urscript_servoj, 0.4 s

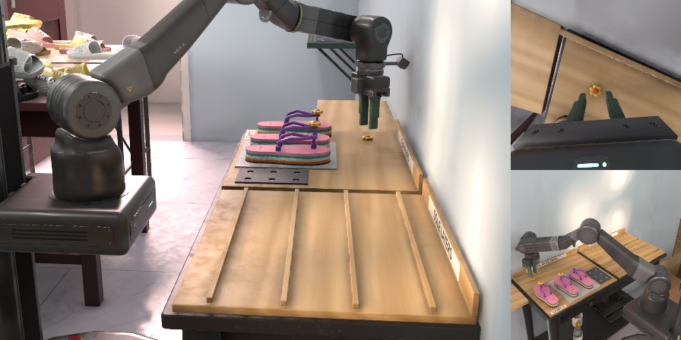R joints -39 64 38 0 78 12, 652 391 58, 0 0 -100, 45 -89 0, 36. Torso joints 333. Base. Camera 531 -1320 459, -9 95 -30, 100 9 -1
servoj([-0.6762, 1.1136, 0.6718, -0.0043, 1.3561, 0.2050])
rq_move(172)
set_torso([0.333])
set_base([0.000, 0.000, 0.0000])

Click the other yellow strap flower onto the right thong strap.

servoj([-0.6762, 1.1463, 0.6933, -0.0043, 1.3012, 0.2054])
set_base([0.000, 0.000, 0.0002])
